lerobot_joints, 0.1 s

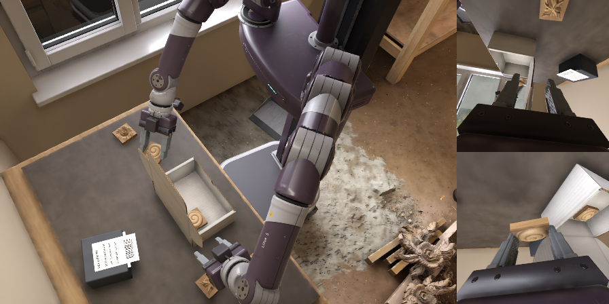R joints -20 19 78 48 79 14 -94, 517 37 123, 40 41 -82, -65 76 6, 57. L joints 42 69 3 52 -144 -85 45, 503 407 206, 12 -68 -72, 99 17 0, 50. Torso joints 791. Base. Camera 627 662 1115, -27 -45 -85, -90 44 4
{"right_j1.pos": -20.1, "right_j2.pos": 19.4, "right_j3.pos": 77.7, "right_j4.pos": 47.9, "right_j5.pos": 78.7, "right_j6.pos": 14.5, "right_j7.pos": -93.8, "right_grip.pos": 61, "left_j1.pos": 41.7, "left_j2.pos": 69.0, "left_j3.pos": 2.7, "left_j4.pos": 51.5, "left_j5.pos": -143.6, "left_j6.pos": -84.9, "left_j7.pos": 45.3, "left_grip.pos": 53, "t1.pos": 791.2, "forward.pos": 0.0, "left.pos": 0.0, "turn_left.pos": 0.0}

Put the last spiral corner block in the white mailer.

{"right_j1.pos": -32.2, "right_j2.pos": 14.1, "right_j3.pos": 77.0, "right_j4.pos": 55.1, "right_j5.pos": 85.1, "right_j6.pos": -1.6, "right_j7.pos": -84.3, "right_grip.pos": 55, "left_j1.pos": 41.7, "left_j2.pos": 69.1, "left_j3.pos": 2.6, "left_j4.pos": 51.4, "left_j5.pos": -143.6, "left_j6.pos": -84.8, "left_j7.pos": 45.4, "left_grip.pos": 53, "t1.pos": 791.1, "forward.pos": -0.1, "left.pos": 0.0, "turn_left.pos": 0.0}
